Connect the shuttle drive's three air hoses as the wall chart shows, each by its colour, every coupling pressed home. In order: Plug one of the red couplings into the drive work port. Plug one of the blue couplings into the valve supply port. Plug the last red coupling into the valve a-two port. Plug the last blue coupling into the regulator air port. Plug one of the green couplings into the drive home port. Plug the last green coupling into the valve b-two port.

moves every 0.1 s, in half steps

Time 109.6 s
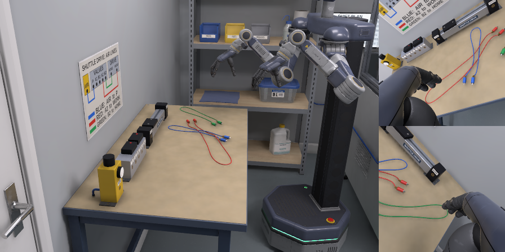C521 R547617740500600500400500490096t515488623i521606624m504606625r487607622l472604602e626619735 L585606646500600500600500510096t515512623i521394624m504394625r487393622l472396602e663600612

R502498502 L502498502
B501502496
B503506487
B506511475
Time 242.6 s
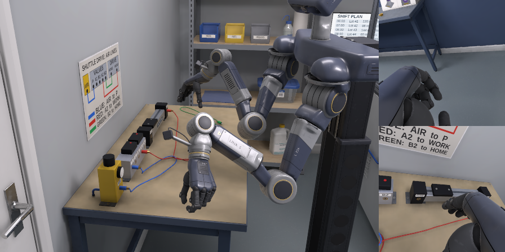C521 R499617620486598485426500567096t515488623i521606624m504606625r487607622l472604602e558625573 L494640463467593488466500594010t517470606i518435608m507456574r490460566l479461559e565640489

Ri499500500m500490500r500497501
Ri497500500m500466493r500476499l501488505
Ri495500500m501445471r501442481l504457504
Ri495500500m502452457r502441455l507438480
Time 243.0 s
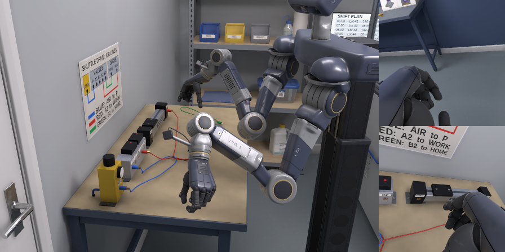C521 R499617621486598485426500567084t515488623i518605624m505569616r487575619l473586609e558625573 L494640463467593488466500594010t517470606i518435608m507456574r490460566l479461559e564640489

Rm502475462r503464450l505452456
Rm501493481r501490469l502480458
Rm500498493r501499490l501498479
Rm500500495r500500498l500501493
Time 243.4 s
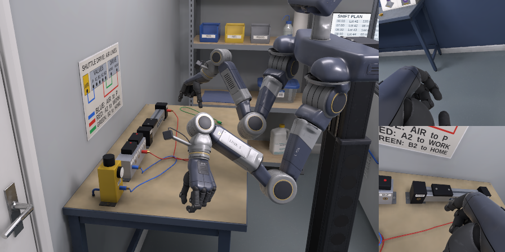C521 R499617621486598485426500567072t515488623i515605624m506543578r490539570l479538563e558625573 L494640463467593488466500594010t517470606i518435608m507456574r490460566l479461559e565640489

Rm500500496r500501496l501501496
Rr500501496
R500496502500500502500
R496490504500500504500
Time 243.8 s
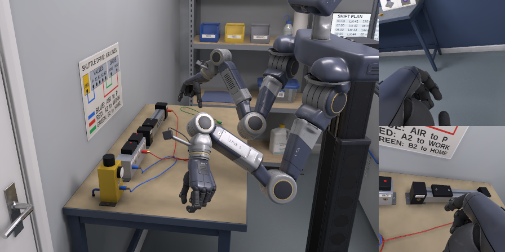C521 R499617621485598485426499567072t515488623i515605624m506543574r490540567l479539559e558625573 L494640463467593488466500594010t517470606i518435608m507456574r490460566l479461559e565640489

R491482507501498508500e489502511
R487476507501498512500e486504518
R483468510502498516500e482504520
R479460510502498518500e477502525
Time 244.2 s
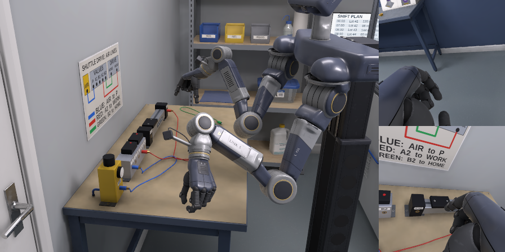C521 R494610622476596486426491566072t515488623i515605624m506543574r490540567l479539559e555625576 L494640463467593488466500594010t517470606i518435608m507456574r490460566l479461559e565640489

R477452511502496522500e475502529
R475446511503494524500e474504535
R477440511505492526500e472504541
R477436511507492527500e471504545
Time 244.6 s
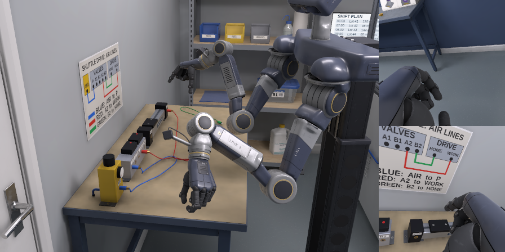C521 R488598624459591488425475562072t515488623i515605624m506543574r490540567l479539559e548625583 L494640463467593488466500594010t517470606i518435608m507456574r490460566l479461559e565640490

R479432508509490529500e471506551
R482430504511488529500e472506557
R486432500513486527500e475504563
R487434493515484525500e477504571
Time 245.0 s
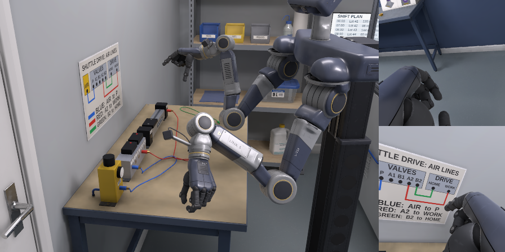C521 R483582624443581491427454551072t515488623i515605624m506543574r490540567l479539559e542626596 L494640463467593488466500594010t517470606i518435608m507456574r490460566l479461559e564640489

R493440489517482524500e482506576
R496450484518478522500e488506578
R500460478520476516500e493504581
R501474472519476512500e499504587
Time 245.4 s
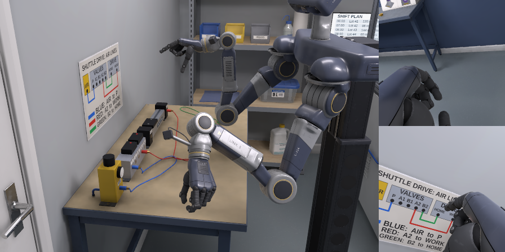C521 R481572621434575493428439534072t515488623i515605624m506543574r490540567l479539559e538627613 L494640463467593488466500594010t517470606i518435608m507456574r490460566l479461559e565640489

R503490474519476508500e508504590
R504502481518480502500e512502589
R506508495516486500500e518498589
R505512512514492498500e524500588
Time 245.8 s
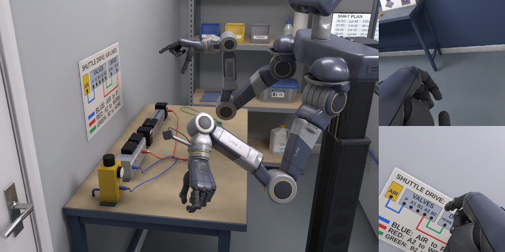C521 R482572617433574494426434514072t515488623i515605624m506543574r490540567l479539559e540627633 L494640463467593488466500594010t517470606i518435608m507456574r490460566l479461559e565640489

R505518524512496497500e532496587
R505524530510498495500e539496584
R508532533509498493500e547496581
R510540533507500489500e553494577
